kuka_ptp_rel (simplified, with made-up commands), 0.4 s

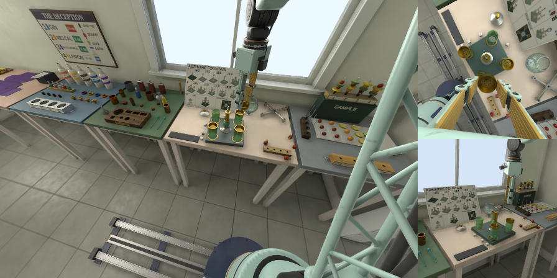R joints -18 22 105 -1 54 -39, 679 209 261, -1 -2 -100, 85 -53 0, 57. Torso joints 32. Base. Camera 56 229 660, 64 16 -75, 25 -97 0

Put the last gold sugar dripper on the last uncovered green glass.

PTP_REL {A1 -4.63, A2 5.51, A3 -10.55, A4 -0.27, A5 4.85, A6 4.32}
GRIP(51.0)
